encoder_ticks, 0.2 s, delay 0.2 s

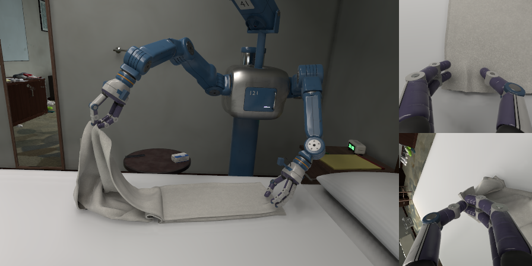R joints 131 32 48 -48 -52 -149, 678 -639 891, 29 -51 -81, -68 49 -55, 0, tips 0 -6 143, 12 7 145, -12 7 145. L joints 111 -16 74 77 -40 -44, 638 -42 626, 17 -62 -76, -98 -12 -12, 54, tips 0 36 146, 12 -35 147, -12 -35 147. Torso joints 508. Camera 1496 -356 1101, -96 4 -27, 3 100 5
3535,2411,2592,1503,1455,351,0,0,-6,143,12,7,145,-12,7,145,3311,1866,2889,2928,1595,1546,54,0,36,146,12,-35,147,-12,-35,147,508

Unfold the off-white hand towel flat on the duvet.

3535,2411,2593,1502,1456,351,0,0,12,133,12,-8,138,-12,-7,138,3280,1878,2841,2858,1559,1630,54,0,36,146,12,-35,147,-12,-35,147,508
